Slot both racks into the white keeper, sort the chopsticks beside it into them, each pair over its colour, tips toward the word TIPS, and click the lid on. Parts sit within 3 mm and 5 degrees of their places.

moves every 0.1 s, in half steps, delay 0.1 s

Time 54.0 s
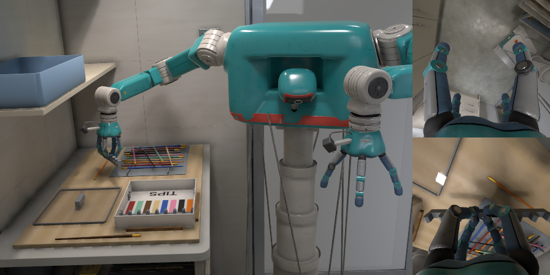C517 R416627615495600497514503599014t500487621i514500622m500514623r486500622e461562674 L580596458501600500406500534126t500573623i573500623m500427623r427500623e647542483

R588490418502452494500e475506476
R587496420501454498500
R587498420500454500500
R587496420498454499500
R587496420499454497500
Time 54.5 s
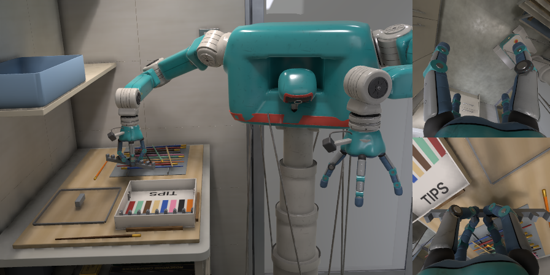C517 R437626594498600498474501597014t500487621i514500622m500514623r486500622e455564667 L580596458501600500406500534126t500573623i573500623m500427623r427500623e647542483

R586498422501454498500
R585500419500454500500e462540416
R577510427498458499500
R568522438498464499500
R546524459500476500500
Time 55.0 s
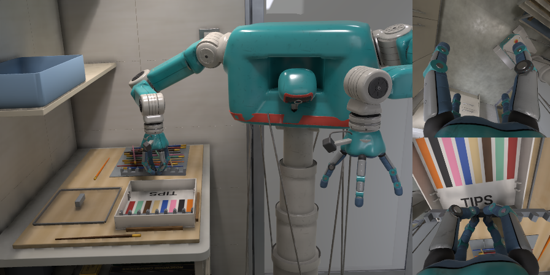C517 R459628573499600497438502578014t500487621i514500622m500514623r486500622e444572647 L580596458501600500406500534126t500573623i573500623m500427623r427500623e648542483

R527522477500486500500
R512512492
hold
R499498502498500499500
hold
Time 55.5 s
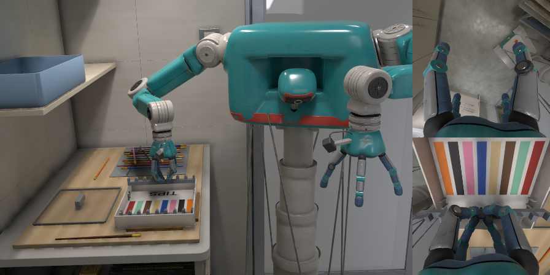C517 R464633569499600498431501572014t500487621i514500622m500514623r486500622e444578639 L580596458501600500406500534126t500573623i573500623m500427623r427500623e648542483

hold
R500500500502500501500t500517490i473501481m500471478r527501481
R500504500505498504500
R500506500
R499504502
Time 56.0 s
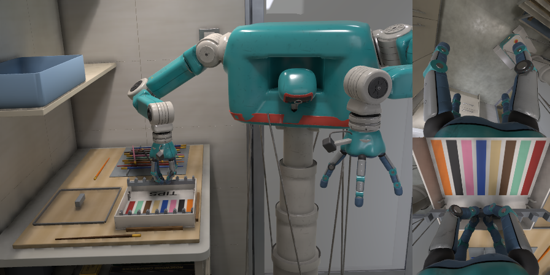C517 R464634568498600499430499571014t500487621i514500622m500514623r486500622e444579638 L580596458501600500406500534126t500573623i573500623m500427623r427500623e647542483

R499502502
R501502503
hold
hold
R500498500
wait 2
